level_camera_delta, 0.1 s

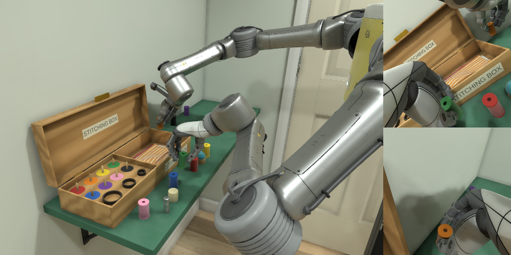R -115 420 1069, -44 88 16, 21 -7 98, 21, tips 16 33 134, 25 70 135, 6 70 135, -11 66 132. L -13 413 752, -20 98 10, 88 22 -42, 21, tips 16 -33 134, 25 -68 135, 6 -71 135, -12 -65 132. Base. Camera 498, 1 39 92, 100 -3 0

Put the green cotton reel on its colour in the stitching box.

R518477491500500500485t500510497i499493498m500497499r500500500 L485472500500500500486t500492498i499504499m500504499r500501500 B500500500
